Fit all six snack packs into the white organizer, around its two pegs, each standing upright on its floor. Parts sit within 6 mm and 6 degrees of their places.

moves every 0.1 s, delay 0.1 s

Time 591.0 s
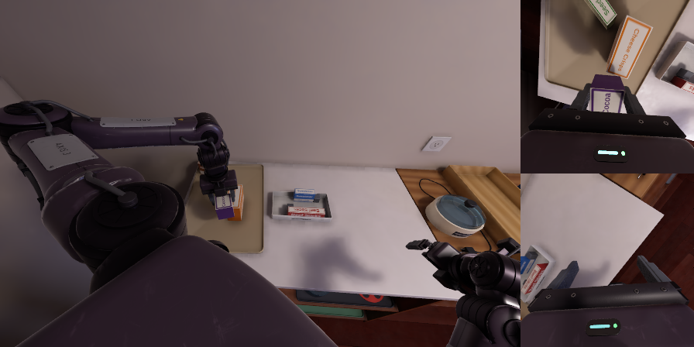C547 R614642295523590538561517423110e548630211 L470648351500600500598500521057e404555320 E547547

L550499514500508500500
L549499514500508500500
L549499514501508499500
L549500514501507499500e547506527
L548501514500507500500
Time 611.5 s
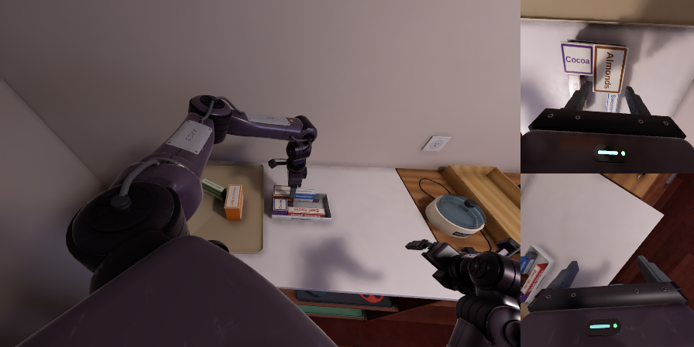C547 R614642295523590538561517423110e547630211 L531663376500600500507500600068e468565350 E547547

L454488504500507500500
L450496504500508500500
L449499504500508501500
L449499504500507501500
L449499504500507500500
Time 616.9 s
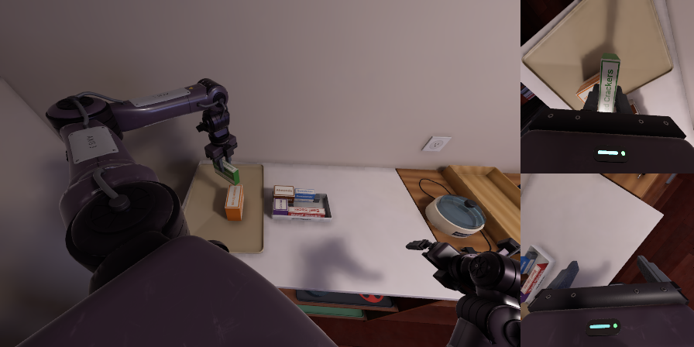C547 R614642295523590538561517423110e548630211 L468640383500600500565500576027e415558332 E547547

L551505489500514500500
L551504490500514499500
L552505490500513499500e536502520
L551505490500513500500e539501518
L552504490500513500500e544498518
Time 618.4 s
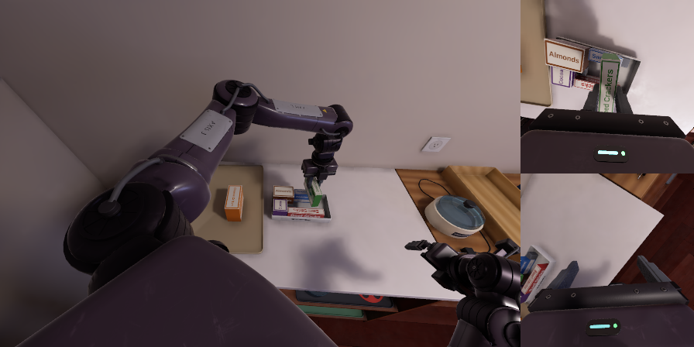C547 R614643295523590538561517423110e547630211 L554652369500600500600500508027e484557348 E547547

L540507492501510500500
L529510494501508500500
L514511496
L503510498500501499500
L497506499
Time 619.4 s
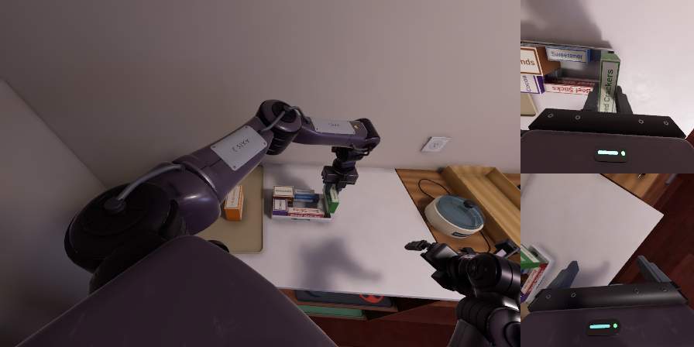C547 R613643295523590538561517423110e547630211 L570659367500600500600500493027e506563338 E547547

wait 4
L498498498
hold
hold
hold
L498500498503500500500
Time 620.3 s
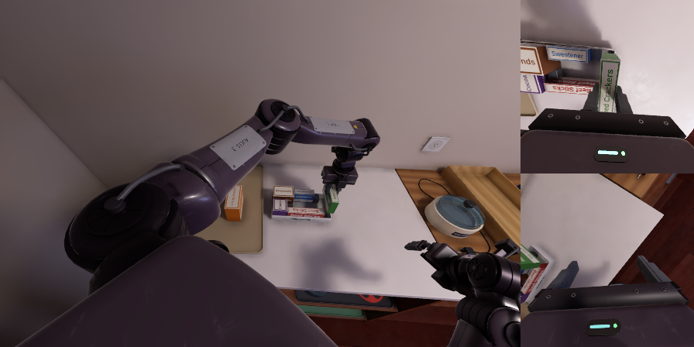C547 R614643295523590538561517423110e547630211 L570659366500600500600500493027e505563338 E547547

L498500497507500500500
L498501497508500500500
L498502497
L498504498
L499505499
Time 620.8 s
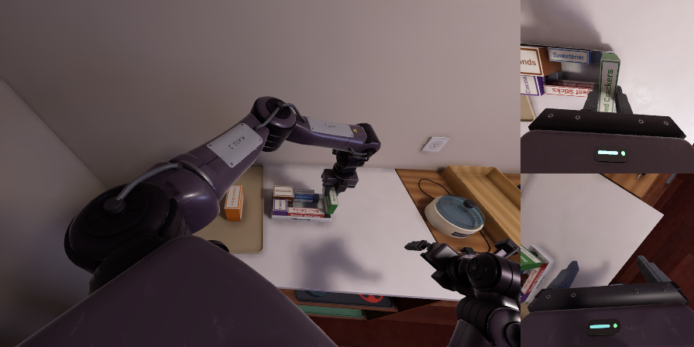C547 R614643295523590538561517423110e547630211 L569660366500600508600500493027e503562340 E547547

L499505499
L498504498
L498504498
L497504498
L498504498
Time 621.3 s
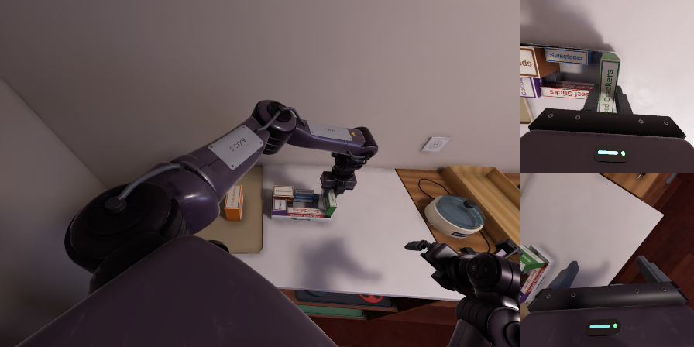C547 R614643295523590538561517423110e547630211 L569663366500600508600500494027e503564339 E547547

L498504499
L498504499
L499504499
L499505499
L499505497499500500500
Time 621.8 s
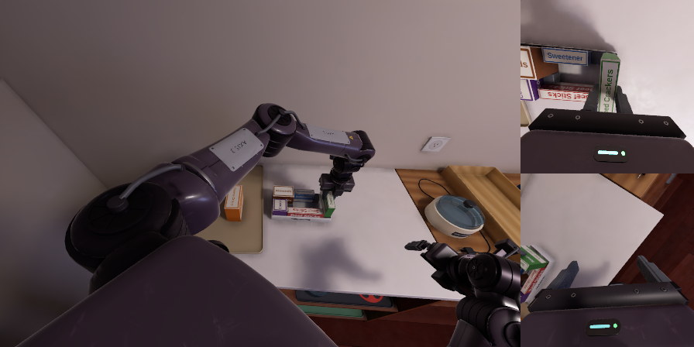C547 R614643295523590538561517423110e547630211 L568666366500600508600500494027e504566339 E547547

L500504496498500500500
L501503498497500500500
L500503499495500500500
L499503500495500500500
L499504499
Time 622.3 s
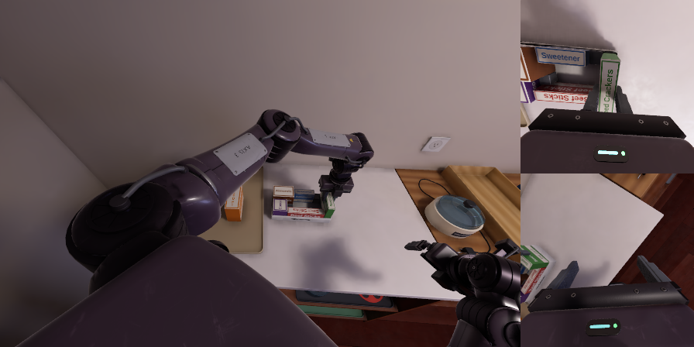C547 R614643295523590538561517423110e547630211 L569669366500600503600500493027e506568337 E547547

L499504498
L499503498500500500500
L498504499
L498504499
L498504499500500500500
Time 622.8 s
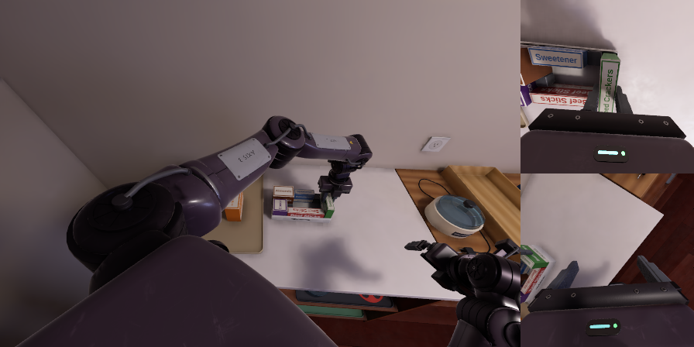C547 R614643295523590538561517423110e547630211 L569672366500600501600500493027e508571335 E547547

L498504499
L498504499
L499504498
L499504498
L498504498
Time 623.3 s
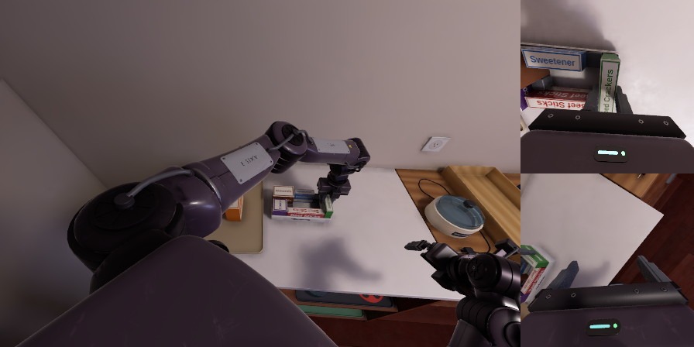C547 R614643295523590538561517423110e547630211 L569675367500600500600500493027e510573333 E547547

L498504498
L498498498
hold
hold
hold
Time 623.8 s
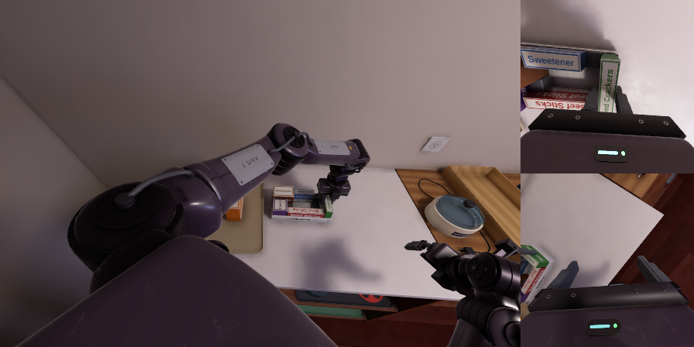C547 R614643295523590538561517423110e547630211 L569676367500600501600500493027e510574333 E547547

hold
hold
L498499498500500500511
L498499498
hold
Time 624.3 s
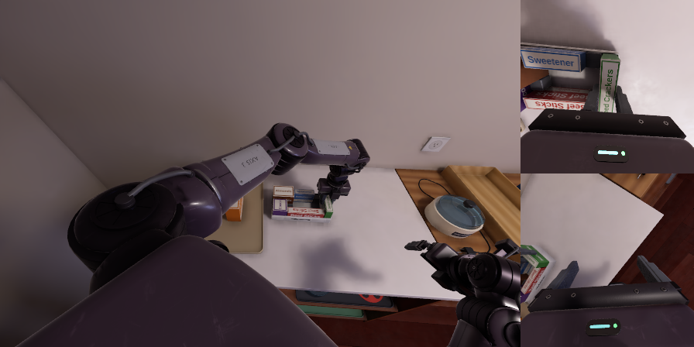C547 R614643295523590538561517423110e547630211 L569676367500600500600500493027e510574333 E547547

hold
hold
hold
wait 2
Re503505505 L498493498e499500502
L498485498
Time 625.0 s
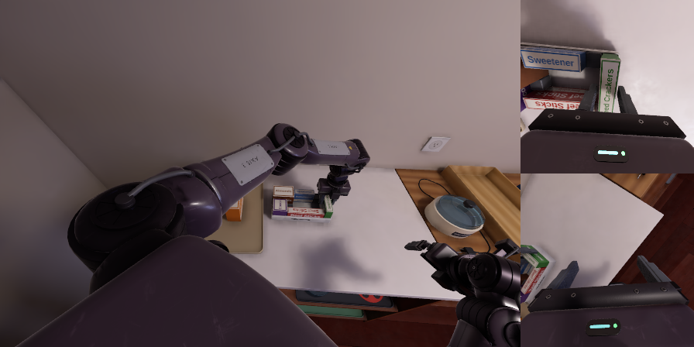C547 R614643295523590538561517423110e547630211 L569676367500600500600500493038e510574333 E547547

L498473499
L495465499500500500540
L480468498500500500540
L463475498500499500540
L453485499499499500540
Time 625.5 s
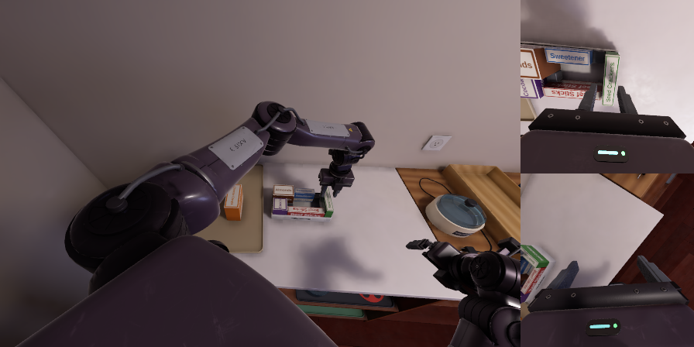C547 R613642295523590538561517423110e546630212 L565661367500600501600500493038e501563341 E547547

L449493499499500500540
L447496499500500500540
L448496499500499500540
L448496499499499501540
L448496499499500501529e456494501
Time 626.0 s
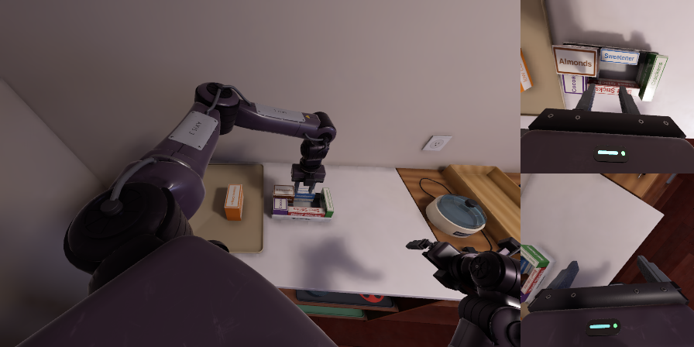C547 R614642295523590538561517423110e547630212 L539656367501600501600500495051e471559350 E547547

L448496499500500500500
L449496498
L448496498
L448495499500499501500
L448496499
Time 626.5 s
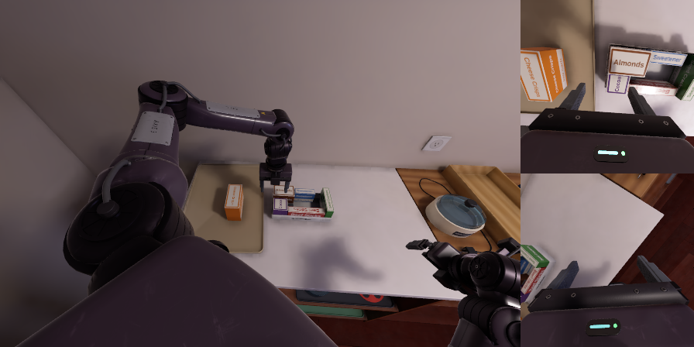C547 R614642295523590538561517423110e547630212 L510654367501600500600500495080e444557348 E547547

L449496499
L450496499
L452496499500499500500
L458497499
L466499499
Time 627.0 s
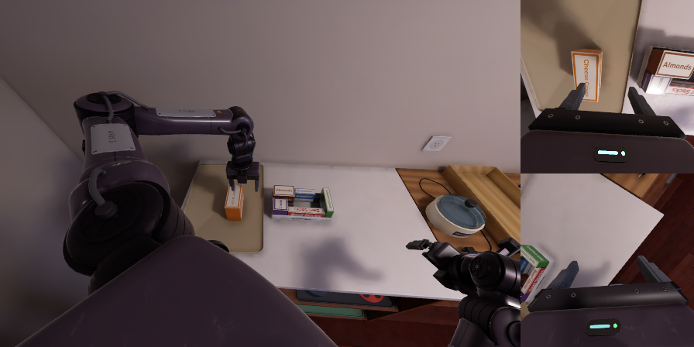C547 R614642295523590538561517423110e548630212 L482653367500600500600500496080e420559336 E547547

L481504498
L493508499
hold
L500501499
hold
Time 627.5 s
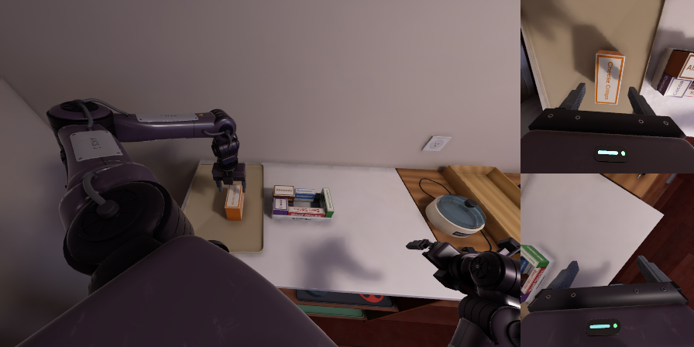C547 R614642295523590538561517423110e548630212 L473655368500600500600500497080e414559331 E547547

hold
hold
hold
hold
hold
L501499499
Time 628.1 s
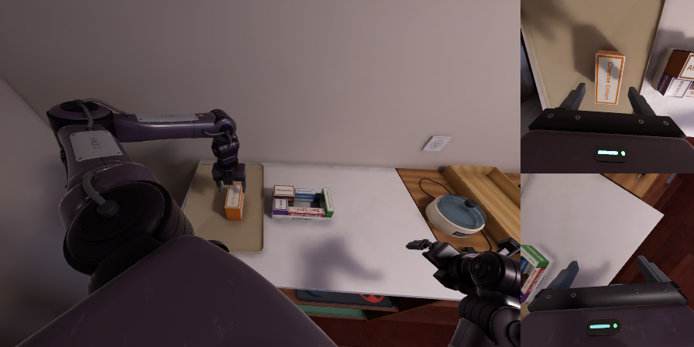C547 R614642295523590538561517423110e548630212 L472655367500600500600500497080e414559331 E547547

L502499499
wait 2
L500499498
hold
L500501498
L499505498
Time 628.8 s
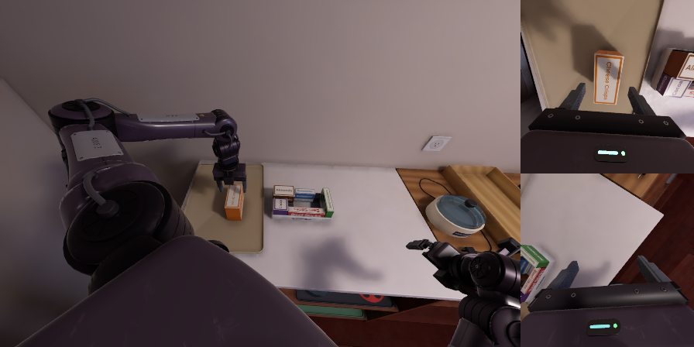C547 R614642295523590538561517423110e548630212 L473655367500600500600500497080e414559332 E547547

L499512499
L500518499
L500521498
L500521498
L499518498
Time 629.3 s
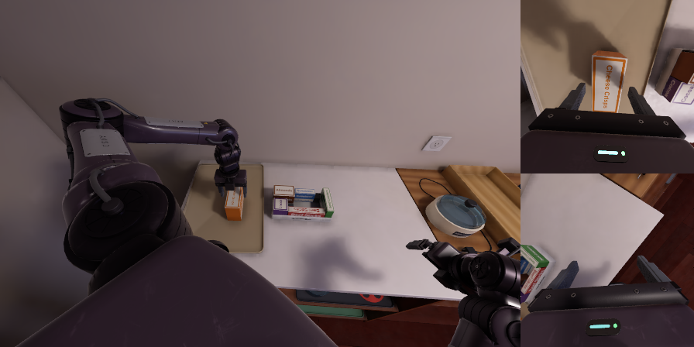C547 R614642295523590538561517423110e548630212 L473664367500600500600500497080e417560333 E547547

L500511499
L500505499
hold
L500500499
L500499499500500500471
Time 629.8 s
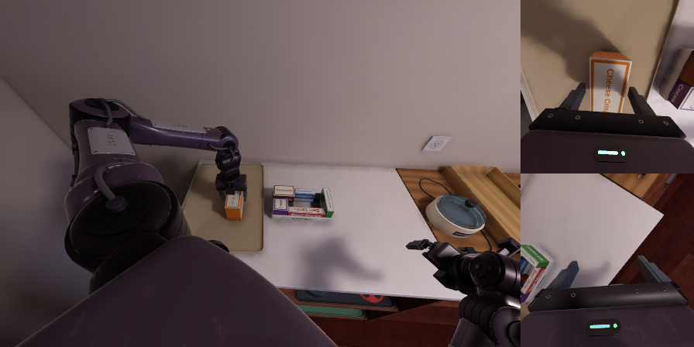C547 R614642295523590538561517423110e548630212 L473669367500600500600500497080e419560335 E547547

hold
hold
hold
hold
hold
hold
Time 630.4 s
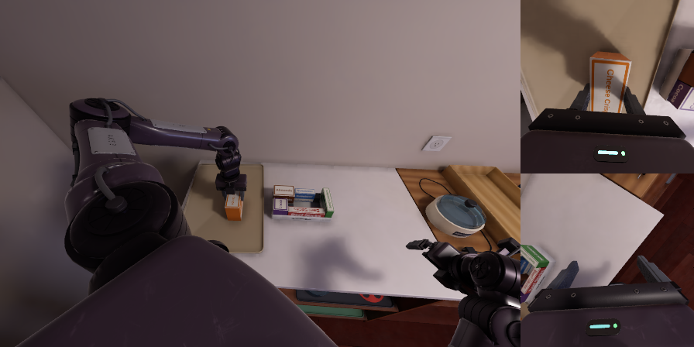C547 R614642295523590538561517423110e548630212 L473669367500600500600500497056e419560335 E547547

L500499498500500500493
L500499498500500500504
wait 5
L500492499
L501484499
L504471499500498500500
L509461498500495500500
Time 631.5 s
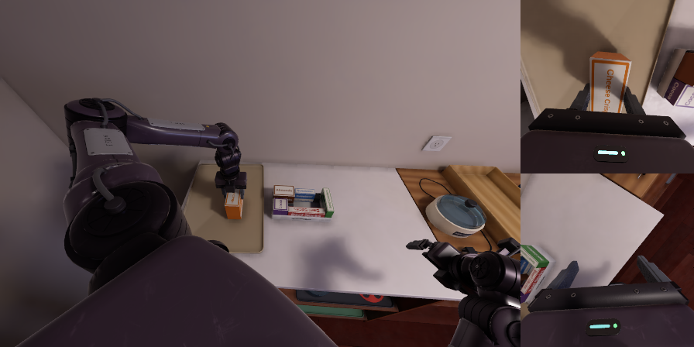C547 R614642295523590538561517423110e548630212 L473664367500600500600500497056e418560334 E547547

L521458498500488500500
L534462499500481500500
L545473500500475500500
Re502500502 L550485500500472500500e540491526
L552492499500471500500
